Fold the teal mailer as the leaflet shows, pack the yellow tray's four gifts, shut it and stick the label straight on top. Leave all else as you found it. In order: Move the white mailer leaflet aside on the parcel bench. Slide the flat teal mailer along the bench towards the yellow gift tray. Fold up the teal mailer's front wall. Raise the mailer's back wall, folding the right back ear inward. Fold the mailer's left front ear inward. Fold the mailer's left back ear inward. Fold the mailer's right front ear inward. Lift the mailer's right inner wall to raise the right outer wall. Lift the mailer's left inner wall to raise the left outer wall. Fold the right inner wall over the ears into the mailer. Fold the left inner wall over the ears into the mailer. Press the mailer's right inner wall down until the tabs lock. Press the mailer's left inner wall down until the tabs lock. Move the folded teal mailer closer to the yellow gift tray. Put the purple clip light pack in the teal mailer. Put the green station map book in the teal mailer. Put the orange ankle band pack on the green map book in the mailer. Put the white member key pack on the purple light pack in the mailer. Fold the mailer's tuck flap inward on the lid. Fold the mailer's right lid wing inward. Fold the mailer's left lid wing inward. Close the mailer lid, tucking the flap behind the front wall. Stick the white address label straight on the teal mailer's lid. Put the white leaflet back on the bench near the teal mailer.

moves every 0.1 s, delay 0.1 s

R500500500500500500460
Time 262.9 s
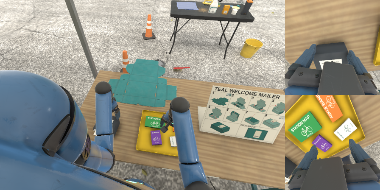C552 R540679329500600500585500447094e550645253 L454687359500600500585500448094e461654283 E532551

R501495512500510506460 L502494501506498496500
R503487531500525516460 L504485503515496491500
R505480539498533522500 L504485502514496491500
R506475537496535523460 L502493501507498495500
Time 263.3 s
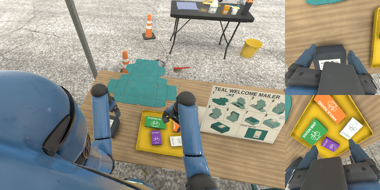C552 R541676338484599501568512428085e552642259 L455683359508599514587500451094e462655279 E532551

R507470533493535522467
R508466530489535521500 L500500500
R510463528485535520500
R512461526482533520500
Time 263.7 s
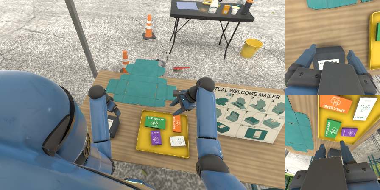C552 R544662352454589505516513402044e561632271 L455683360510598518588499452094e461655276 E532551

R513459525479532518500
R513458524477531517500
R511454522475529516500
R510449520474527516500
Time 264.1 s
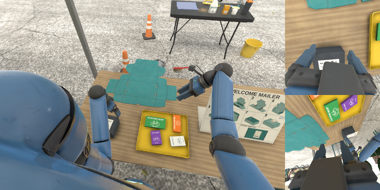C552 R550643363433574505468477408044e570617283 L455683360510598518588499452094e461655276 E532551

R506460514480520511500
R502483505491509504500
hold
hold
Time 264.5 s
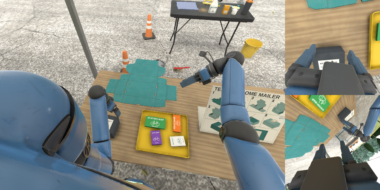C552 R552630368425566504453452426044e576604289 L455683359510598518588499452094e461655276 E532551

hold
R500500500 B501498501
B502493502
B505487504
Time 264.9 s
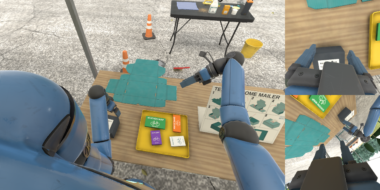C552 R552630368426567504453453425044e576605289 L455683359511598518588499452094e462655276 E532551

B507480506
B510474509
R503500499500500501500 B512468510
B514462512
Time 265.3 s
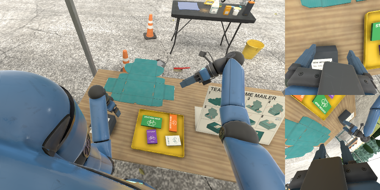C552 R552630368426567505453453425044e575605289 L455683360511598518588499452094e460655277 E532551

R502500500 B515457514
B517453516
B519449517
B521445518
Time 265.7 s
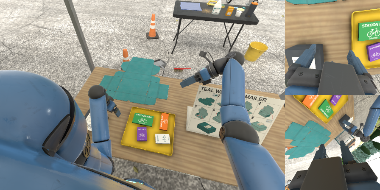C552 R552630368425566504453453425044e574605289 L455683360511598518588499452094e459655277 E532551

B522442519
B523439520
B524437521
B524435521
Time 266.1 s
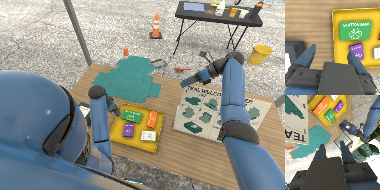C552 R552630368425566504454452425044e573605289 L455683360510598518588499452094e458655277 E532551

B524435521
B525435521
B525435522
B524436521
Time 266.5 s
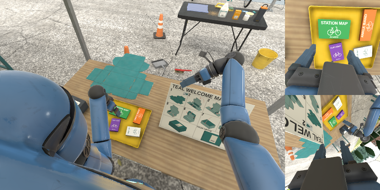C552 R552630368425566505454453425044e573605290 L455682360510598518588499452094e458655278 E532551

B523438520
B523440520
B522442519
B520446518
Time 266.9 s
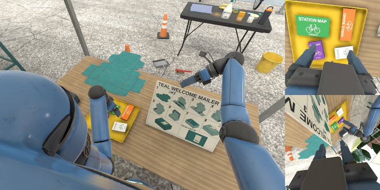C552 R552630368425566505454452425044e573605290 L455682360510598518588500452094e458655277 E532551

B518451516
B516455515
B515460513
B513465511
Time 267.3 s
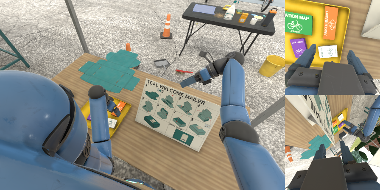C552 R552630368425566504454452425044e573605290 L455682360510598518588500452094e459655277 E532551

B511471509
B508476508
B506483506
B504489504
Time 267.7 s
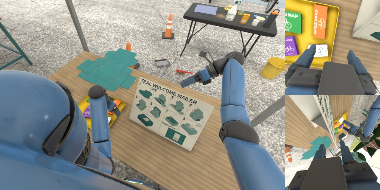C552 R552630368425566504454452425044e574605289 L455682360510598518588500452094e460655276 E532551

hold
hold
hold
hold
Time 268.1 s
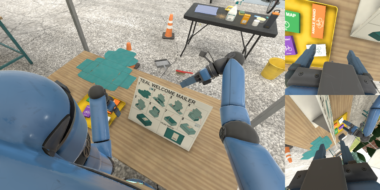C552 R552630368425566504454452425044e576605289 L455683360510598518588499452094e461655276 E532551

hold
hold
hold
hold
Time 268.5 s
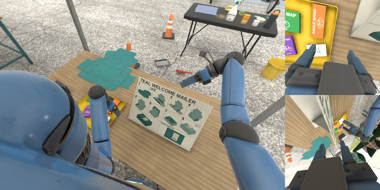C552 R552630368425566504454452425044e575605289 L455682360510598518588499452094e461655276 E532551

hold
R495511496499499500500
R491521492498497499500
R488524492
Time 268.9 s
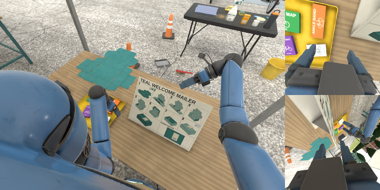C552 R551634367425566503454452425044e576606289 L455683360510598518588499452094e462655276 E532551

R486521494499498500500
R485518496
R485515499
R485514500
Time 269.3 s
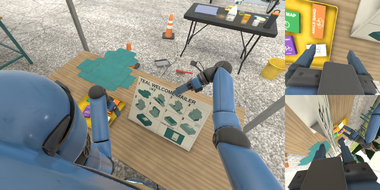C552 R545643365425567500456451425044e572610287 L455683360510598518588499452094e461655276 E532551

R487511500500500500460
R493506500500500500460
R497503500500500500460
hold
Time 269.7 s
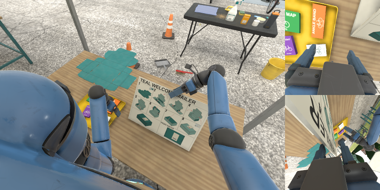C552 R540647365425567500456451425044e569612286 L455683360510598518588499452094e462655276 E532551

hold
R500499499500500500466
hold
hold
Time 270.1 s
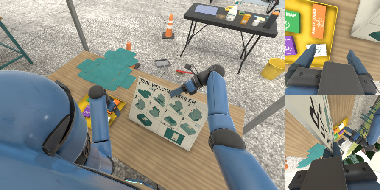C552 R540647365425567500456451425007e569613286 L455683360510598518588499452094e461655276 E532551

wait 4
R500499499
hold
hold
R501486500
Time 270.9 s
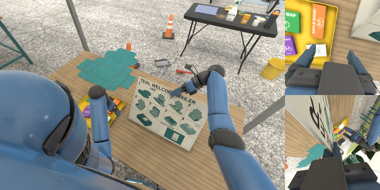C552 R540647364425567500456451425007e569613286 L455683359510598518588499452094e461655276 E532551

R503474500500501500500
R511473499500504500500
R521480497500507500500
R536487495500512500500
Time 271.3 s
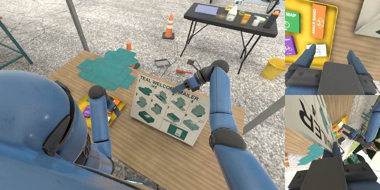C552 R542639364426567502454451426007e570613286 L455683359510598518588499452094e462655276 E532551

R549494494499516500500
R559497493499519500500
R562498493499520499500
R562500493499520499500
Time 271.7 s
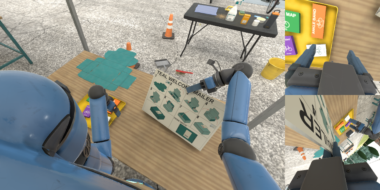C552 R563636362429568519437451439007e579619279 L455683359510598518588499452094e461655276 E532551

R562499493500520500500
R563499493500520500500
R563499493500520500500
R563499492500520500500
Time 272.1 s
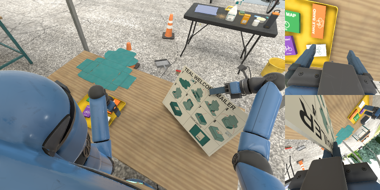C552 R591636360439569540421452462007e590623271 L455683359510598518588499452094e461655276 E532551

R564499492500520500500
R564499492500520500500
R563498492501520500500
R564498492501521500500
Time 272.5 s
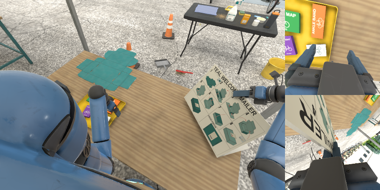C552 R620636357455569557413452489007e599623265 L455683360510598518588499452094e461655276 E532551

R565499491501521501500
R564498491501520501500
R560498492501518500500
R536498495501511500500
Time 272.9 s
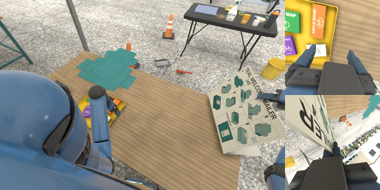C552 R649636353475567569414451516007e608619260 L455683359510598518588499452094e461655276 E532551

R510498498
hold
R498498501
hold
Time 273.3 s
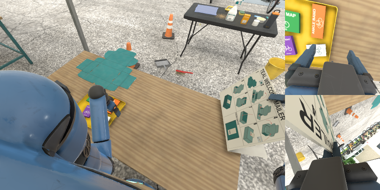C552 R659636352482567572416451524007e611617259 L455683359510598518588499452094e461655276 E532551

hold
R500506499
R499513499
R499516499500500501500
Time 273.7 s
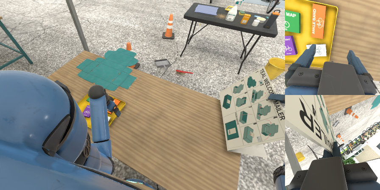C552 R659637352482567572416451524007e611617259 L455683359510598518588499452094e461655276 E532551

R499515500
R499514499
R499514499500500500537
R500509499
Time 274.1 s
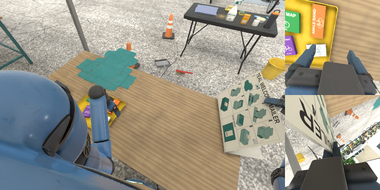C552 R658644352481567572416451524007e610619258 L455683359510598518588499452094e461655276 E532551

hold
R499502500
hold
hold
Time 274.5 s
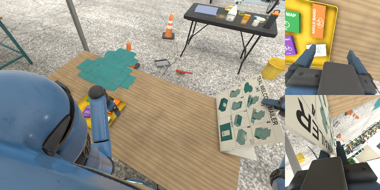C552 R658647352481567572416451524031e610620258 L455682360510598518588499452094e461655276 E532551

hold
hold
hold
R504489488 L518496520502486498460
R506478477 L536492540504472496460
